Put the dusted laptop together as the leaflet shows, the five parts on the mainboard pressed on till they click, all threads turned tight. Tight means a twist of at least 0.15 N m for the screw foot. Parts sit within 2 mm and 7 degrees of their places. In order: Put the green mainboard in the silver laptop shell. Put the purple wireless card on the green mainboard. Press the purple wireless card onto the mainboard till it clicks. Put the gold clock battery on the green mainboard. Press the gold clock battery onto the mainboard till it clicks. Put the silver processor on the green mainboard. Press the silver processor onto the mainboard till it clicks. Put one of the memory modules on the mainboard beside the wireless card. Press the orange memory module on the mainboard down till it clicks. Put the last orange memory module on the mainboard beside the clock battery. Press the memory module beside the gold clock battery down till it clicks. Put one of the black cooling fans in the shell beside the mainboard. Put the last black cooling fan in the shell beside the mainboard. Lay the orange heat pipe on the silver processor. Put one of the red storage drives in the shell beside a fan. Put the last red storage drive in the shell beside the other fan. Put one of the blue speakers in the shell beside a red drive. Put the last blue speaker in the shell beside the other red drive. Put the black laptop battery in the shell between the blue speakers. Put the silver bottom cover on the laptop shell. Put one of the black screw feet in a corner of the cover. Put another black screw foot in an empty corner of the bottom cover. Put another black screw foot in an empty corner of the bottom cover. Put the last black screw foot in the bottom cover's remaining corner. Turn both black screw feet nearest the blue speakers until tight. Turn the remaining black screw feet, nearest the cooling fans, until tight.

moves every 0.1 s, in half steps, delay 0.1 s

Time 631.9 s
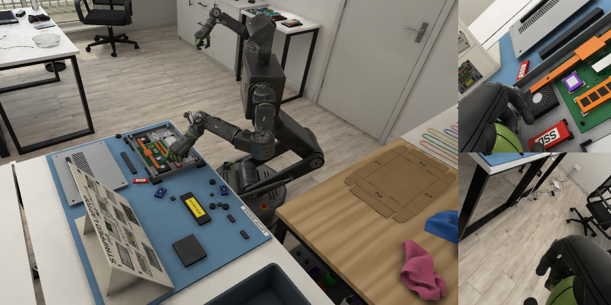C539 R477681726499600500428499430017t517524607i517570608m507543574r490540566l479539559e557669745 L463722509494600497580507559014t518473606i518433608m506455564r490458557l478459551e547671478

L444468462501456498500m500500506l501501504e429494511
L432490454503448497500m500500506l501501506e414494518
L431498450503444497500r500500502
L431500450501444498500r500500502l500501504
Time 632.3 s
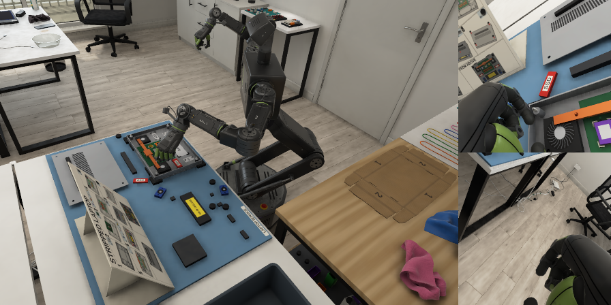C539 R476682726499600500428500430017t517524607i517570608m507543574r490540566l479539559e557668745 L451716501498600497557504582013t518473606i518433608m506456572r490460562l479460557e534669480

L431500450502444500500m500500501r500500502l500500502
L431500450502444500500m500500501r500500502l500500501
L431500450502444500500r500500502
L438518455502450500500
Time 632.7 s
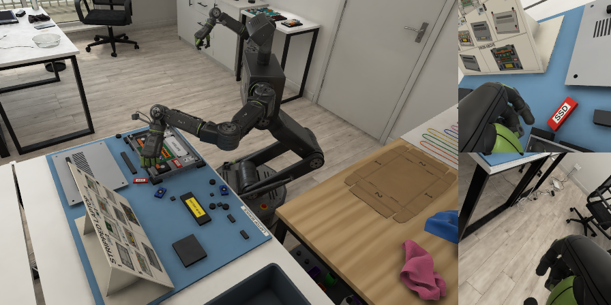C539 R476682726499600500428500430017t517524607i517570608m507543574r490540566l479539559e557669745 L436716491500600499518501598013t518473606i518433608m506456574r490460565l478461559e515670488

L450546462500460502500
L469560474500472502500
L487554487e478518520
L497536495498496500500e496506507
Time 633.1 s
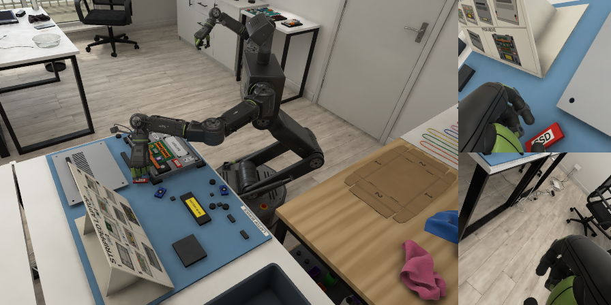C539 R476682726499600500428500430017t517524607i517570608m507543574r490540566l479539559e557669745 L426725485500600501491499600013t518473606i518433608m506456574r490460566l479461559e501674499

L501516498e497506503
Le500502500
hold
hold
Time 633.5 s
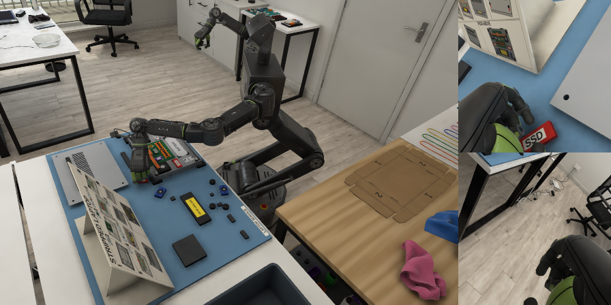C539 R476682726499600500428500430017t517524607i517570608m507543574r490540566l479539559e557669745 L426729484500600500491500600013t518473606i518433608m506456574r490460566l479461559e500675500

hold
L501508498t499502500i499498500
L501518498
L501522498
L500518498t500501500
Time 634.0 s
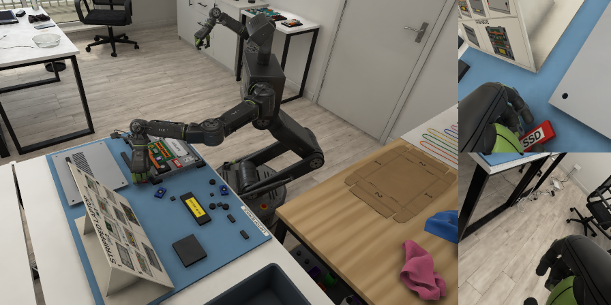C539 R476682726499600500428500430017t517524607i517570608m507543574r490540566l479539559e557669745 L426731484500600500491500600016t517475606i517431608m506456574r490460566l479461559e500676500

L500510498
hold
hold
Li500499500
